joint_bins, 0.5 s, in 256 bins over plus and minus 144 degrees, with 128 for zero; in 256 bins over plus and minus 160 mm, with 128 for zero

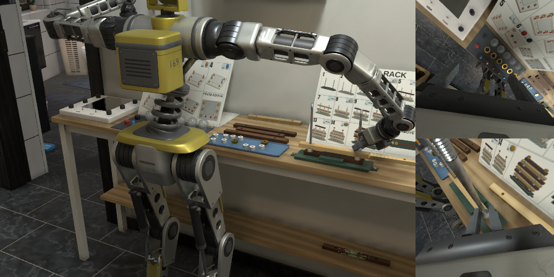R joints 46 88 -102 58 -4 70 -134, 284 -546 72, 38 64 -67, 86 -50 0, 19. L joints 109 88 -90 120 -80 105 -117, 320 380 315, 0 0 -100, 48 -88 0, 110. Torso joints 460. Base. Camera -1189 -851 670, 80 47 -36, 50 -87 -4

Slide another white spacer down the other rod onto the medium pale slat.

128 128 128 128 128 128 128 78 128 128 128 128 128 128 128 255 128 128 128 128
